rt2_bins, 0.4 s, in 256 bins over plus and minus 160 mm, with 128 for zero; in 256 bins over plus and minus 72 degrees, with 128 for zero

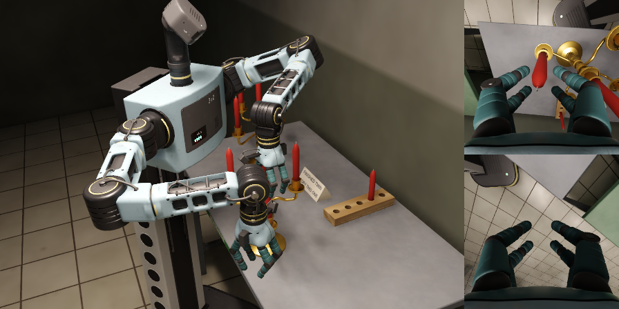R 464 -320 1061, -1 0 -100, 100 -5 -1, 28, tips 19 -22 131, 19 22 131, -19 22 131, -19 -22 131. L 362 -42 1076, 5 -3 -100, -81 58 -6, 34, tips 19 25 131, 19 -26 131, -19 -25 131, -19 25 131. Base. Camera 893 -1030 1828, -48 72 -50, 85 52 -7

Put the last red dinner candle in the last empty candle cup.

0 128 128 128 128 128 128 191 128 128 128 128 128 128 128 128 128 128 128 128 136 137 169 128 128 124 178 128 128 128 128 128 128 128 128 128 128 128 128 128 128 128
